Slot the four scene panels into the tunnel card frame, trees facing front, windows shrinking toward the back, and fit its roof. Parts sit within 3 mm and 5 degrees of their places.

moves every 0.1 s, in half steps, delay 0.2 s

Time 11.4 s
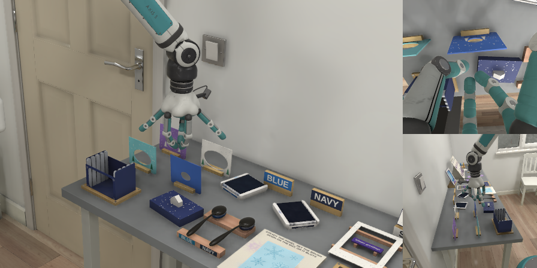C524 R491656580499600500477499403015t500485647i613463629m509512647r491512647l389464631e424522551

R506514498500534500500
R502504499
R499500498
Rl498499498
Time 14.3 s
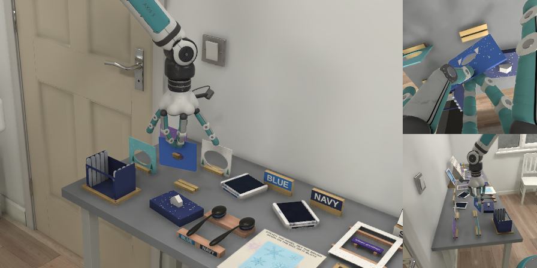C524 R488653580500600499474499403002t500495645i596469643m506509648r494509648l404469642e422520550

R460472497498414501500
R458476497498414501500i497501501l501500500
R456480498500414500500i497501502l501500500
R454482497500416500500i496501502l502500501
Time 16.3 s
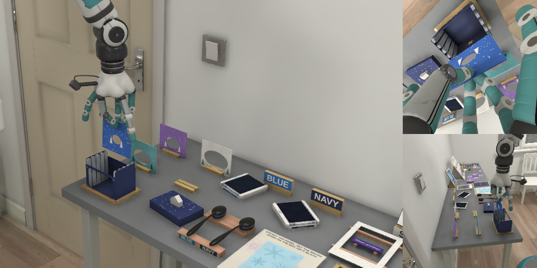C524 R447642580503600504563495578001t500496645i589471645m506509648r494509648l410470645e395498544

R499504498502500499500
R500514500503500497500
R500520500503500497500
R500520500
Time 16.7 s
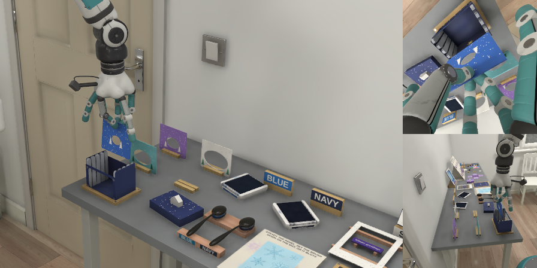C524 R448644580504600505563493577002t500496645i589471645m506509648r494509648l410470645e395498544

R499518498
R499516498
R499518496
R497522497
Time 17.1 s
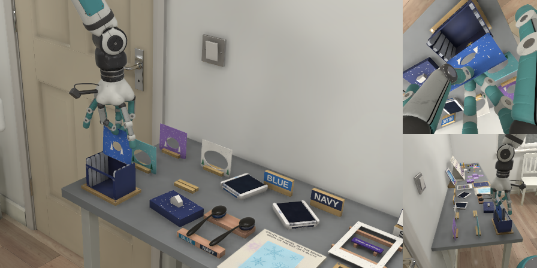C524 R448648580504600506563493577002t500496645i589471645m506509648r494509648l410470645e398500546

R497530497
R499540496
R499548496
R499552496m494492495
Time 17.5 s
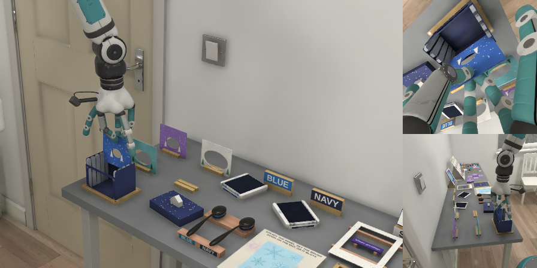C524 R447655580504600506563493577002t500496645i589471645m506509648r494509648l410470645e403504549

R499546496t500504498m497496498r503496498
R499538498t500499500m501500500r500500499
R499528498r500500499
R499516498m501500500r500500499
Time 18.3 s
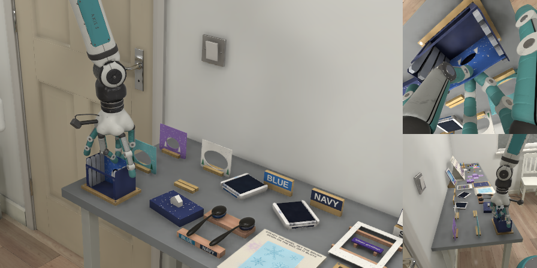C524 R447668580505600506563492577006t500494645i589471645m508511649r493511648l410470645e411512554

Rt500493501i513496492m502503499l487496492
Ri513496491m500500499l488497492
Rt500498501i512496491l489497492
R499490498i510497492m499499500l491497492
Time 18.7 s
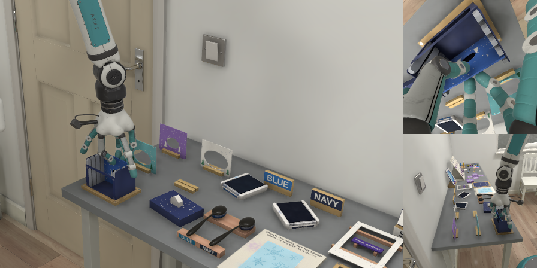C524 R447668580504600506563493577016t500486646i600468639m510514647r491513647l399467639e411512555

R499476498i507498494
R503454501l496499496
R507430508i502499498
R516418524r500499499
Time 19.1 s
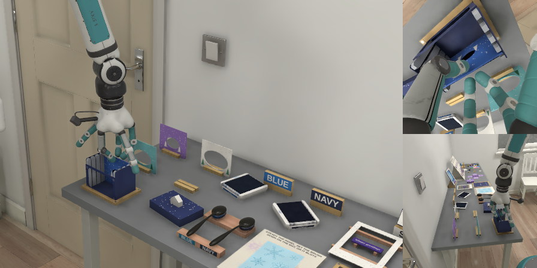C524 R448663580505600506563493577016t500485646i612464630m509513647r491513647l389464630e408508553

R527418541498500501500
R538432558
R547446569498500501500
R550464577499498503500
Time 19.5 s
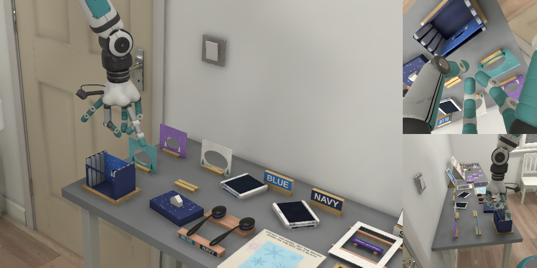C524 R452648587505600505563493577015t500485646i613463629m509513647r491512646l387464629e401503550

R554482582499498503500
R555494583498500501500
R555498583498500501500
R554500582499500503500
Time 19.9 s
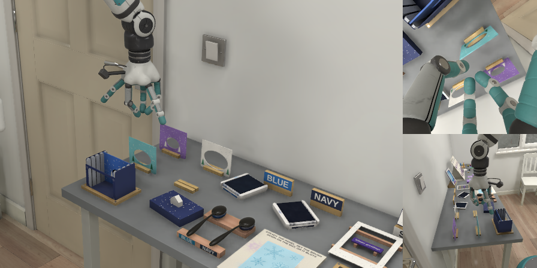C524 R464641605503600504562495578015t500485646i613463629m509513647r491512646l387464629e403507555

R556502581
R552518576500500500500
R545544568498498501500
R536566552
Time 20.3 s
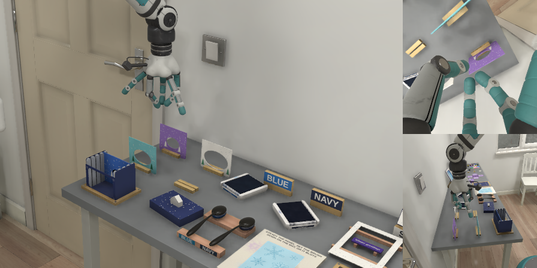C524 R477643625501600501563498578015t500485646i613463629m509513647r491512646l387464629e413523568

R525576535500500500500
R515564520
R507542508500500500500
R503520501
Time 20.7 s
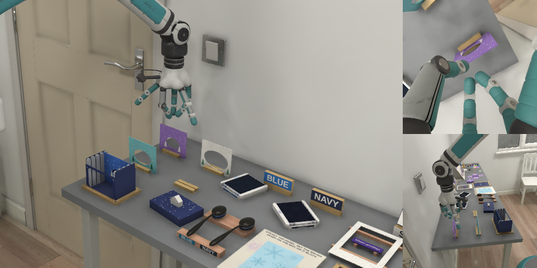C524 R483657634500600500562500578015t500485646i613463629m509513647r491512646l387464629e419537575

hold
R499498498
hold
hold
R499504496
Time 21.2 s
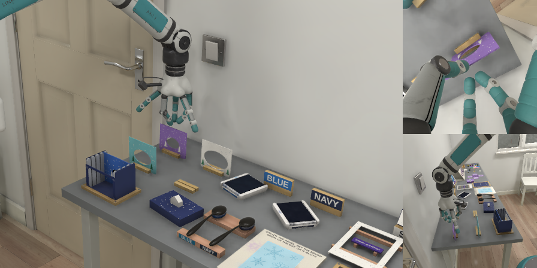C524 R484661635500600500562500578015t500485646i613463629m509513647r491512646l387464629e421543577

R499514496
R500522496
R501524497502502499500r500501500
R499520496t500504500m498497500r502498500
R499512496500500500500t500505500m497496500r502497500
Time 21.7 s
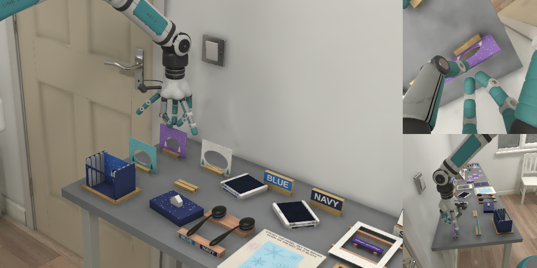C524 R484665635500600500562500578015t500485646i613463629m509513647r491512646l387464629e421545578

R499506498t500505500m497496500r502497500
R499502498t500505500m497495500r503497500
Rt500505500m497495499r503497500
Rt500505500m495494501r503496500
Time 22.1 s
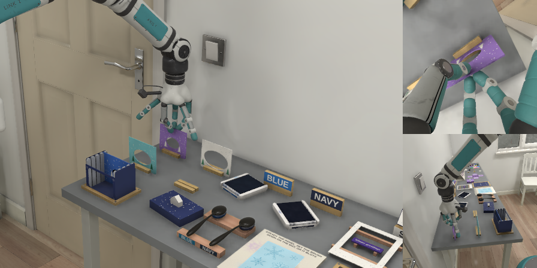C524 R484668635500600500563500578007t500490647i613463629m507510647r492510646l387464629e422547578

Rt500500499m496496501r504496500
Rt500503498m497497497r502498499
Rt500507496i498501502m495494494r504496496l502500502
Rt500511494i494502505m493492492r506494494l505501504
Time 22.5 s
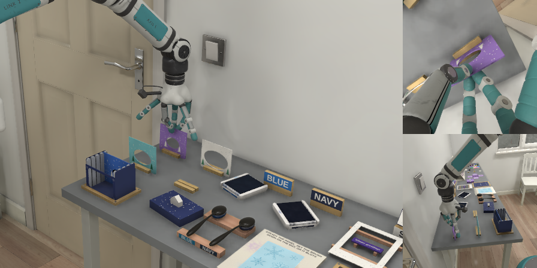C524 R484668635500600500563500578003t500492648i613463629m506508650r493508648l387464629e422547578

R499494496t500511494m492491492r507493494l506502505
R499484496i494502505l506502505
R498468494i494502505l506502505
R491446482i494502505l506502505
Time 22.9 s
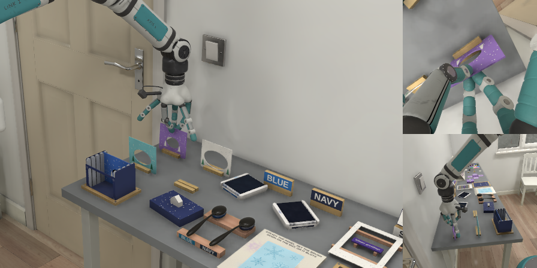C524 R484668635500600500563500578001t500494646i608465633m506507648r494507647l391465633e422546578

R479430465i494502504l506502504
R465430445502500499500i494502504l506502504
R455440432i493502504l507502504
R450450423502500499500i493502504l507502504
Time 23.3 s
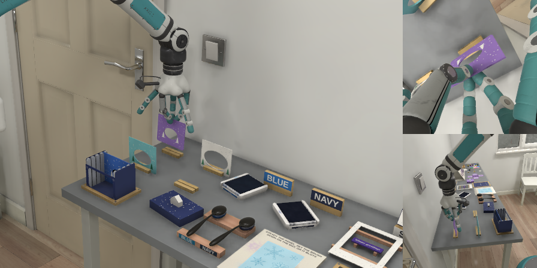C524 R480656630501600500562499578001t500494646i600468639m506507648r494508647l399467639e417531572

R448460420i493502504l507502504
R447468418500500500500i494502503l507502503
R447474416502500499500
R446478414
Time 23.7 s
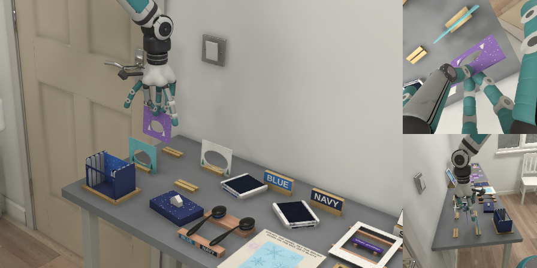C524 R471647615502600502562497578001t500494646i593470643m506507648r494508647l406469643e411517564

R444482415502502499500
R444486415
R446490414500500500500
R448496420500500500500
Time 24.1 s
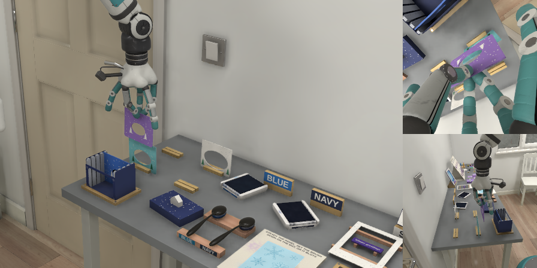C524 R459642597503600504563495578001t500494646i590471645m506507648r494508647l411471645e402505553

R454502428502500499500
R466506449
R482506471
R492504486
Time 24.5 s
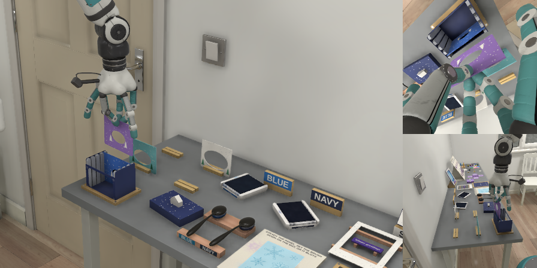C524 R446641579504600505563494577001t500494646i590471645m506507648r494508647l411471645e393497543

Rt500509495r507492494
hold
hold
R499502498497500499500
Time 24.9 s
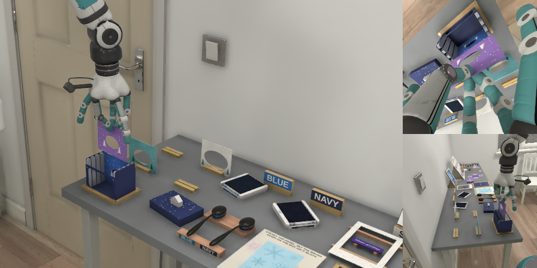C524 R445642576503600505563494578001t500494646i590471645m506507648r494508647l411471645e393497542

R499506498495502498500
R500508500495502498500
R499508498
R499510498499500498500
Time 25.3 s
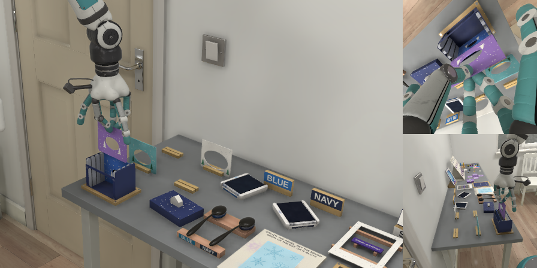C524 R445644576505600502564496577001t500494646i590471645m506507648r494508647l411471645e394497544

R499510496
R499512496
R499514498
R499518498
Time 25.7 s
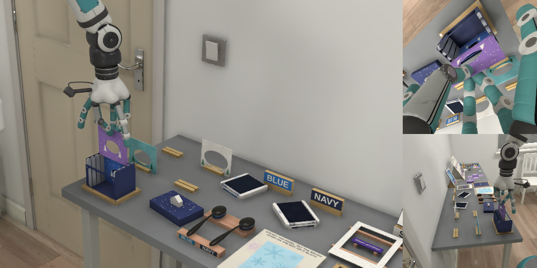C524 R445646576505600502563495577001t500494646i590471645m506507648r494508647l411471645e395498545

R499522498m492491494r508492494
R499530498
R499538498
R499544496
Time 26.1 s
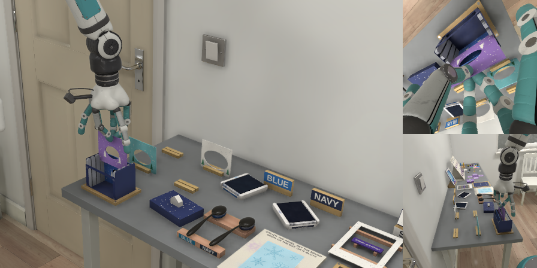C524 R445652577505600502564495577001t500494646i590471645m506507648r494508647l411471645e399501548

R499542496500500500500t500507496m494493495r506494495
R499536496t500502499m498498499r502498499
R499528498t500499500m500501500r500501500
R499518498
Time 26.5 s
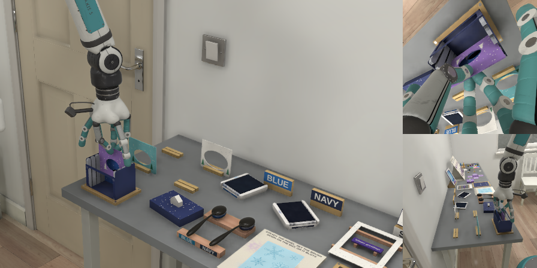C524 R445661576505600501564496577002t500493647i590471645m506508649r494508647l411471645e406506552

R499510498t500499499m500501499r500501499
R499504498m500501499r499501499
Rt500497500i503499499m502502499r498502500l497499499
Rt500493500i510497495m503505499r497505500l490497495
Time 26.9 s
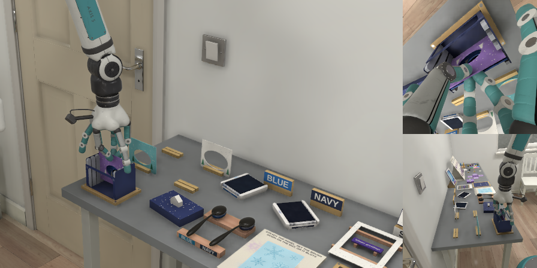C524 R445664576505600501564496577005t500492646i590471645m507509649r493509647l411471645e408508553

Ri514495491m502504499r498504500l487496493
Ri513496491r499502500l487496492
Ri512496491m500501500l488496492
Ri509497493r501499500l490497492
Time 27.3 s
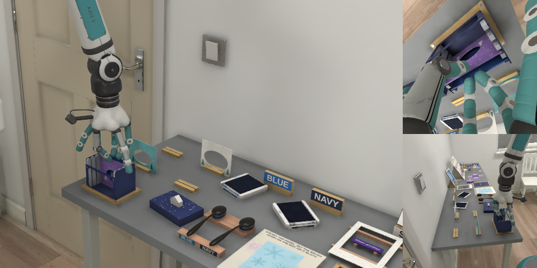C524 R445664576505600501564496577015t500485646i600467639m509513647r490513647l401468640e408508553

Ri506498495l493498494
R499486498l495499496
R501474504i502499498
R516476528m500499500
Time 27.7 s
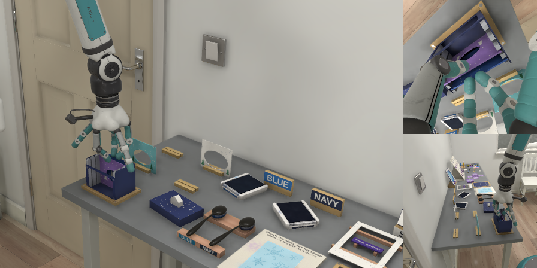C524 R445663576505600501564496577015t500485646i611464630m509513647r491512647l389464630e407508553

R532486558499500503500
R545494579
R551498589500498504500
R548500588500498504500
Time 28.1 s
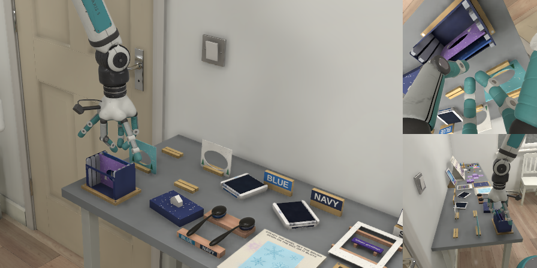C524 R450660585504600501564497577015t500485646i612463630m509512647r491512647l387464629e406508554

R543504580500498504500
R532506558
R521504535501500502500
R510502515
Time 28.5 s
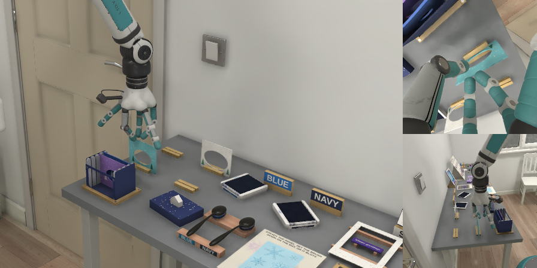C524 R461661605501600500562500578015t500485646i612463629m509512647r491512647l387464629e412518565

hold
hold
hold
hold
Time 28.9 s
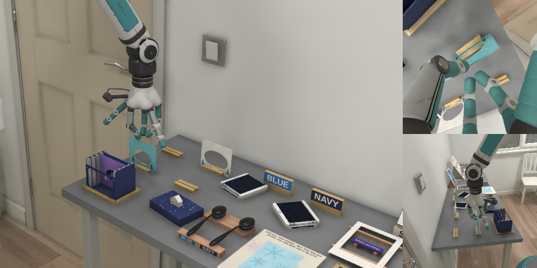C524 R462662608500600500563500578015t500485646i612463629m509512647r491512647l387464629e413520566

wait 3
R500508496
R500518496
R499522498
R499520498t500501500m498498500r501498500
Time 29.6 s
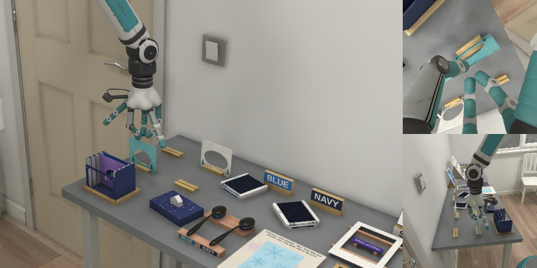C524 R462663607500600500563500578015t500485646i612463629m509512647r491512647l387464629e413521567

R499518498t500504500m496495500r503496500
R499512498r503496500
Rt500505500m496495499r503495499
Rt500505500m495494501r504495499
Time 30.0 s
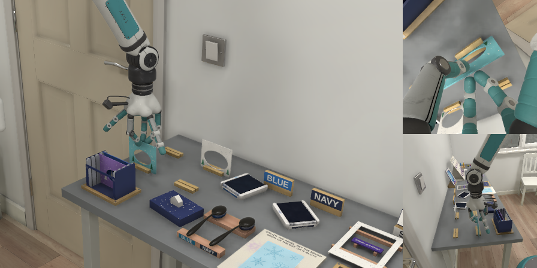C524 R462667608500600500563500578011t500486646i612463629m508511647r492511647l387464629e415524568

Rt500505500m495494501r505495501
Rt500501500r505495502
Rt500503497i499501501m495494494r504497496l501500500
Rt500507495i495502505m493492492r506494492l504501503
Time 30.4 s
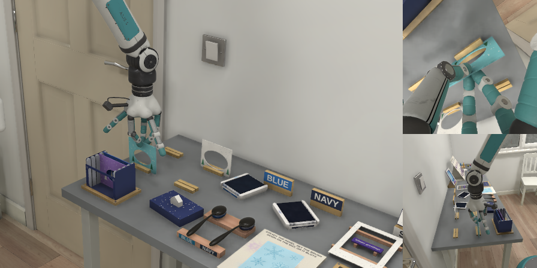C524 R462668608500600500563500578003t500491647i612463629m506507651r493507649l387464629e415524568

R500498496t500511494i494502505m491491491r507494491l506502505
R500488496t500509495i494502505l506502505
R499474496t500509495i494502505m491489494r507493494l506502505
R494450491i494502505l506502505
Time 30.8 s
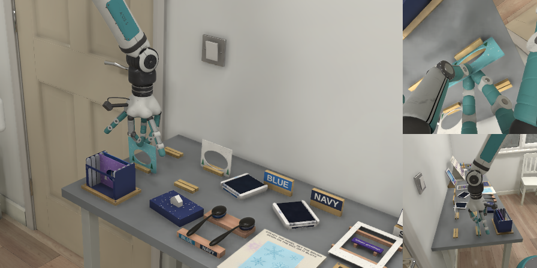C524 R462668608500600500563500578001t500492646i609465633m506506649r493506647l391465632e415524568

R490432480i494502504l506502504
R481424464502500499500i495501503l506502504
R473428448502500499500i497501502l507502504
R465438434501500497500i495502503l507502504
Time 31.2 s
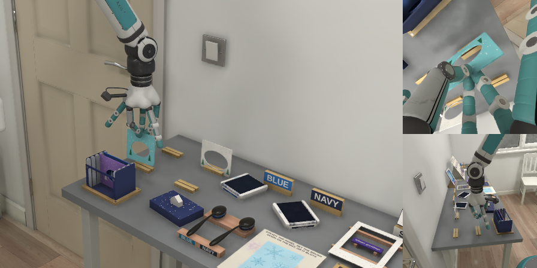C524 R461658606500600500563500578000t500492646i601467639m505505650r493506647l398467638e411517564

R460450428501500497500l507502504
R458462422502500499500m491489492l507502503
R456472418502500499500i497501502
R458484422501500497500
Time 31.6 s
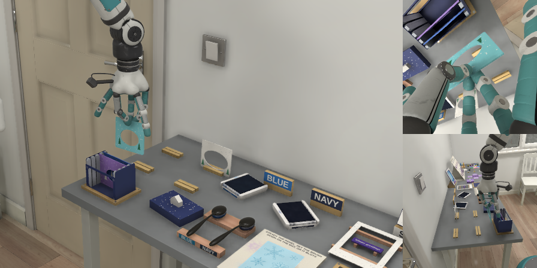C524 R453644591502600502563497578000t500492646i595469642m505505650r493506647l407470643e398501549

R462494431501500497500
R472502453
R484508472
R495506487
